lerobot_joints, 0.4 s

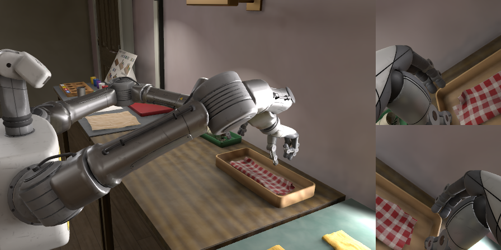R joints 115 47 -118 70 -84 39 -130, 804 -141 150, 14 0 -99, 99 2 14, 40, tips 14 23 134, 25 78 135, 7 79 135, -11 44 71. L joints 88 46 -76 93 53 -71 74, 800 109 150, 15 0 -99, -99 -2 -15, 39, tips 14 -23 134, 26 -78 136, 7 -78 135, -11 -43 72. Torso joints 550. Base. Camera 38 -879 626, 46 82 -34, 87 -48 1
{"right_j1.pos": 114.8, "right_j2.pos": 46.9, "right_j3.pos": -117.7, "right_j4.pos": 70.3, "right_j5.pos": -84.4, "right_j6.pos": 39.0, "right_j7.pos": -129.8, "right_grip.pos": 38, "right_thumb_x.pos": 14.0, "right_thumb_y.pos": 22.6, "right_thumb_z.pos": 134.2, "right_index_x.pos": 25.5, "right_index_y.pos": 78.4, "right_index_z.pos": 135.4, "right_middle_x.pos": 6.9, "right_middle_y.pos": 78.8, "right_middle_z.pos": 135.0, "right_ring_x.pos": -10.6, "right_ring_y.pos": 43.6, "right_ring_z.pos": 71.1, "left_j1.pos": 88.0, "left_j2.pos": 46.4, "left_j3.pos": -75.7, "left_j4.pos": 92.9, "left_j5.pos": 53.0, "left_j6.pos": -70.9, "left_j7.pos": 74.1, "left_grip.pos": 37, "left_thumb_x.pos": 14.1, "left_thumb_y.pos": -23.4, "left_thumb_z.pos": 133.9, "left_index_x.pos": 25.9, "left_index_y.pos": -78.2, "left_index_z.pos": 135.7, "left_middle_x.pos": 6.6, "left_middle_y.pos": -78.4, "left_middle_z.pos": 135.0, "left_ring_x.pos": -10.7, "left_ring_y.pos": -43.2, "left_ring_z.pos": 71.5, "t1.pos": 550.3, "forward.pos": 0.0, "left.pos": 0.0, "turn_left.pos": 0.0}

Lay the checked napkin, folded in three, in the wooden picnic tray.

{"right_j1.pos": 115.9, "right_j2.pos": 49.1, "right_j3.pos": -116.1, "right_j4.pos": 71.2, "right_j5.pos": -79.8, "right_j6.pos": 44.1, "right_j7.pos": -134.5, "right_grip.pos": 39, "right_thumb_x.pos": 13.6, "right_thumb_y.pos": 22.3, "right_thumb_z.pos": 134.2, "right_index_x.pos": 25.5, "right_index_y.pos": 78.6, "right_index_z.pos": 135.4, "right_middle_x.pos": 6.9, "right_middle_y.pos": 79.0, "right_middle_z.pos": 134.9, "right_ring_x.pos": -10.6, "right_ring_y.pos": 43.8, "right_ring_z.pos": 70.8, "left_j1.pos": 90.7, "left_j2.pos": 48.1, "left_j3.pos": -75.1, "left_j4.pos": 94.3, "left_j5.pos": 60.5, "left_j6.pos": -73.6, "left_j7.pos": 71.4, "left_grip.pos": 37, "left_thumb_x.pos": 14.0, "left_thumb_y.pos": -23.9, "left_thumb_z.pos": 133.8, "left_index_x.pos": 25.8, "left_index_y.pos": -78.4, "left_index_z.pos": 135.6, "left_middle_x.pos": 6.5, "left_middle_y.pos": -78.5, "left_middle_z.pos": 135.0, "left_ring_x.pos": -10.6, "left_ring_y.pos": -43.2, "left_ring_z.pos": 71.3, "t1.pos": 550.6, "forward.pos": 0.1, "left.pos": -0.1, "turn_left.pos": 0.0}
